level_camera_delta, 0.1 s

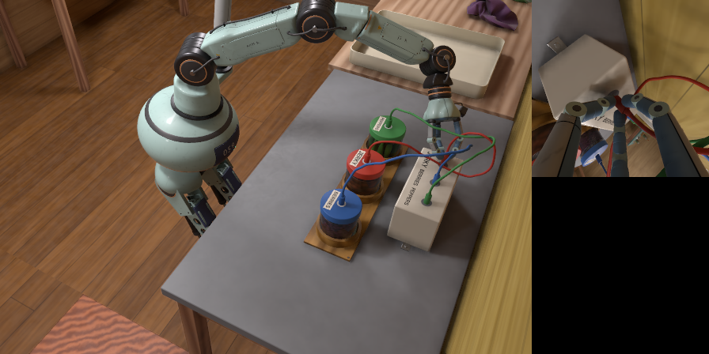R 484 949 1017, 8 70 -70, 1 -71 -71, 13, tips 0 -16 147, 13 3 147, -12 6 147. Base. Camera 1106, 0 71 70, 100 0 0

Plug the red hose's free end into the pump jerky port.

R500504500500500500487i484497493m514496493 B500500500
